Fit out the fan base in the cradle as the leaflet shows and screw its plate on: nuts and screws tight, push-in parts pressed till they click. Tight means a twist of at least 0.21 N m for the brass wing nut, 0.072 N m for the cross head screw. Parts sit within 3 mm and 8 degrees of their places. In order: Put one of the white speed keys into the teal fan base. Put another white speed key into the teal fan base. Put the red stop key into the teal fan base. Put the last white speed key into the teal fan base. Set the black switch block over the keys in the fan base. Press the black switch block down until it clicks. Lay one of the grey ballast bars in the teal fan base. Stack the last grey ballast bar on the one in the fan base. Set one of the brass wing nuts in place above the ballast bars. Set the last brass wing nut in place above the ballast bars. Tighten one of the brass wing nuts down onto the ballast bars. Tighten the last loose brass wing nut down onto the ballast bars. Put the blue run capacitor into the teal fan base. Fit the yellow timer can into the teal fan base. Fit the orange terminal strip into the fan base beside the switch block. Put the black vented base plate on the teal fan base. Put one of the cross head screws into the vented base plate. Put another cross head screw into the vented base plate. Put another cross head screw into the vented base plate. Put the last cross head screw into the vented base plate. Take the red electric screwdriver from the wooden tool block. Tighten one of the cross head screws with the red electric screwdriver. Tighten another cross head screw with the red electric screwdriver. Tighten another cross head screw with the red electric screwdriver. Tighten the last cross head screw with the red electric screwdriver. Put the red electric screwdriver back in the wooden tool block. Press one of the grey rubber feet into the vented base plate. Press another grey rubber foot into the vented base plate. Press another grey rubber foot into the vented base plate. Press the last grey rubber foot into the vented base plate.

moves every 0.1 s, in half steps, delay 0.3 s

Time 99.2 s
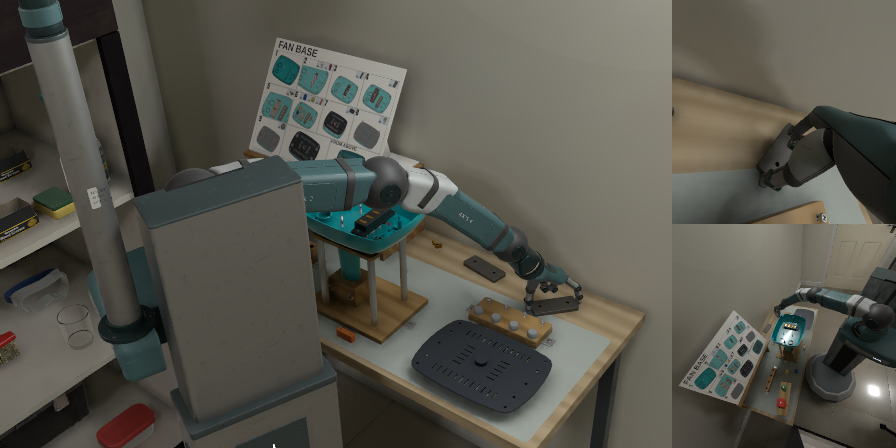C533 R597795611495600506597503525056t517512627i521542563m502624621e507688573

R500510500
hold
hold
hold
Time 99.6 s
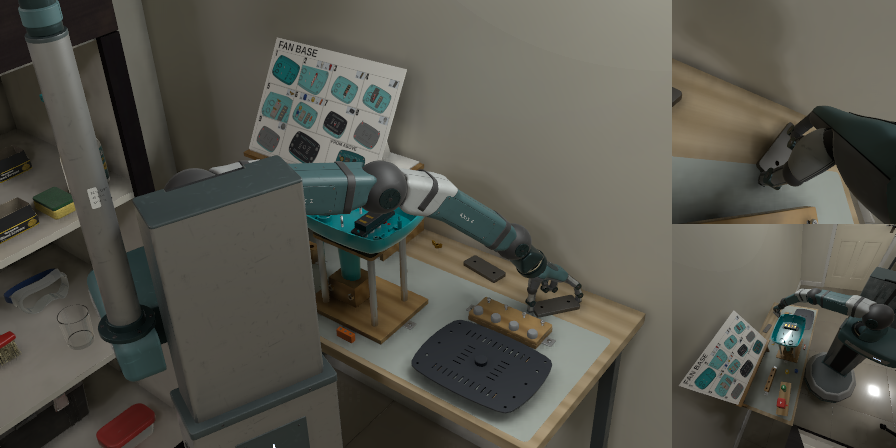C533 R597795610496600499594504534056t519512627i521542563m502624621e507690573

R496476501
R490440502500498500500
R484406508
R470394512499496498500
R459394512500494500500
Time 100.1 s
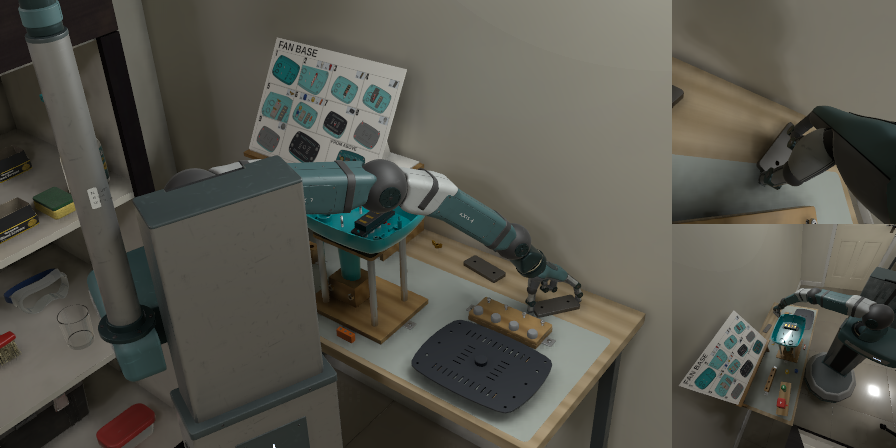C533 R597794610495600498594505535056t517513627i521542563m502625621e507687573

R451400513498494501500
R443404514498492501500
R437406514498492501500
R432410514498492501500
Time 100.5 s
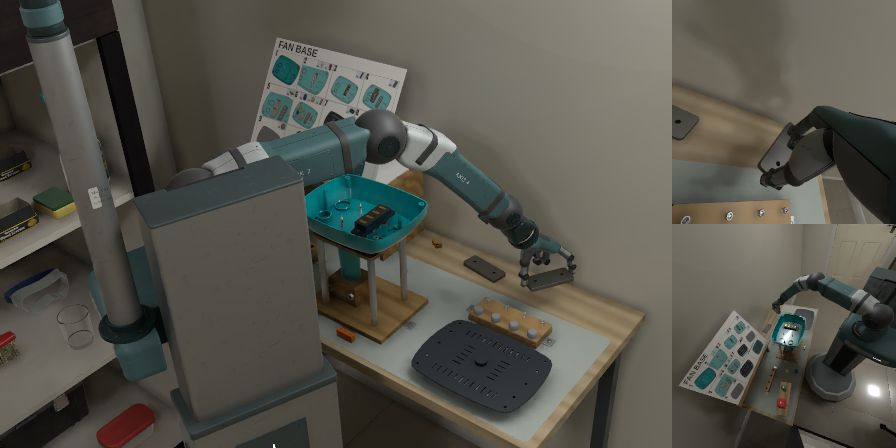C533 R591774612496600498593504537055t516514627i521542563m502626621e507661575

R430412514498490501500
R430414512498490501500
R428414513498490501500
R428414513498490501500
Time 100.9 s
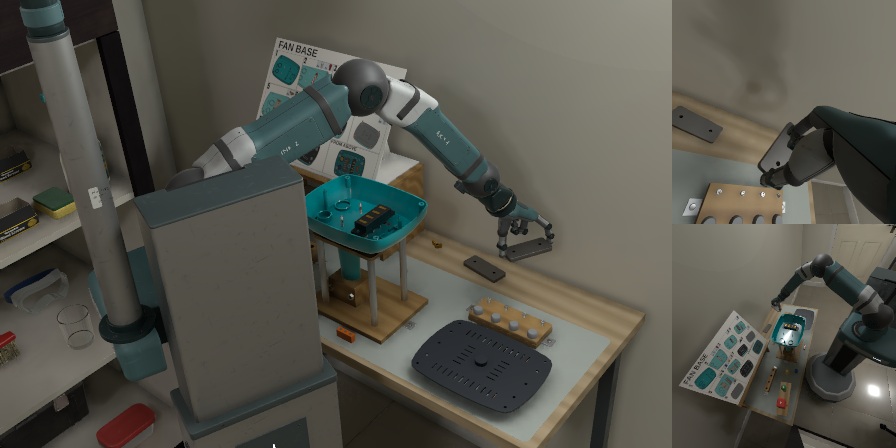C533 R578755615496600497591504542055t516514627i521542563m502626621e499638575

R427416511498490501500
R425418512498490501500
R423420513498488501500
R417426513500488500500
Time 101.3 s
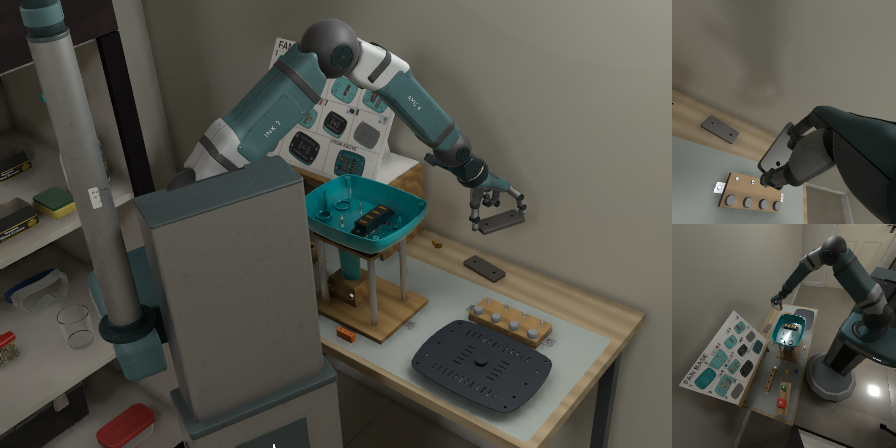C533 R563738617497600496587505548055t516514627i521542563m502626621e487620574

R410434512500486500500
R404446512498484501500
R397460512498484501500
R393476512500482500500
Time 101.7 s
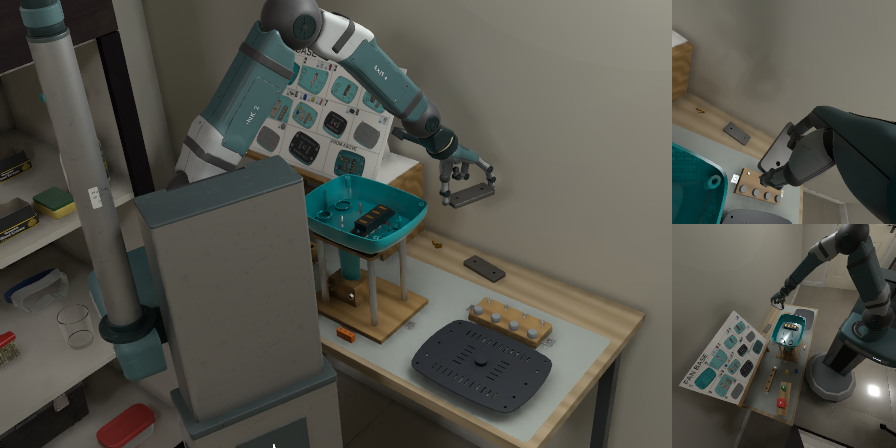C533 R547722619498600495583505555055t516514627i521542563m502626621e472606570

R391488513499480498500
R391498513498480501500
R389508513498480501500
R390518511500478500500
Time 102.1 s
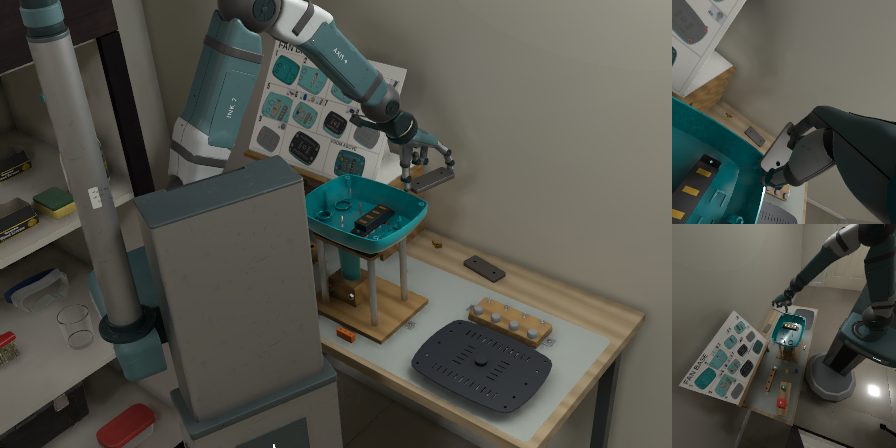C533 R526714621499600494576505565055t516514627i521542563m502626621e457597565

R393526512500478500500
R404540512500478500500
R418552511500482500500
R449558507501490502500
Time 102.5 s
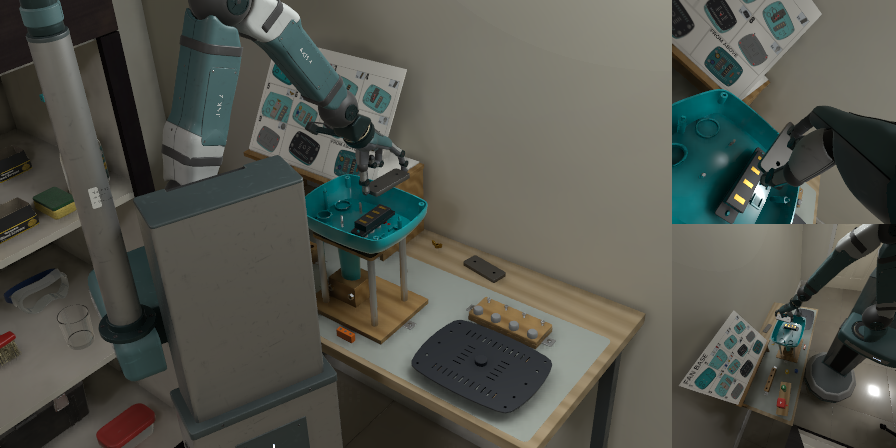C533 R503716622501600493565505575055t516514627i521542563m502626621e448593563

R481554505501496502500
R495534504
R497512503
hold
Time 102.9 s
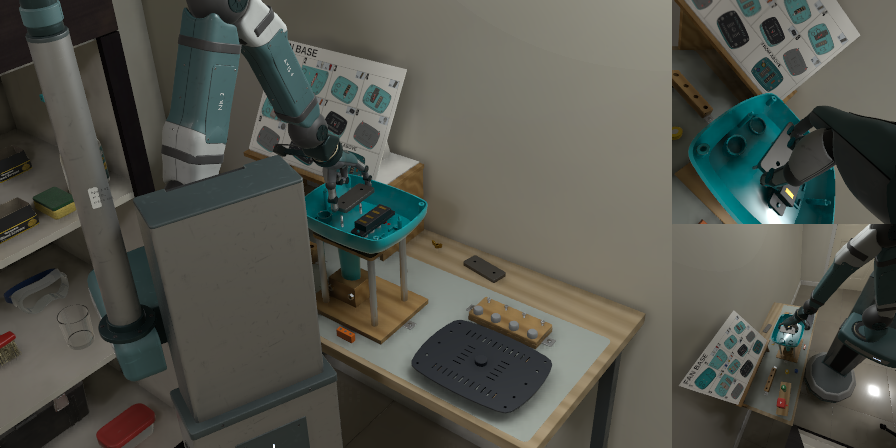C533 R488726623502600493556505583055t516514627i521542563m503626621e448595568

hold
hold
hold
hold
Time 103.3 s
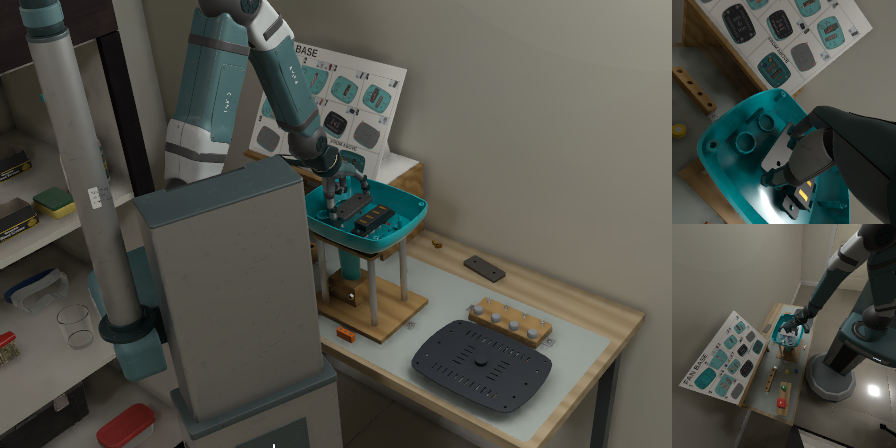C533 R487731624502600493555505583055t516514627i521542563m502626621e451597572

R500496500503504501500
R500492500503508503500
hold
hold
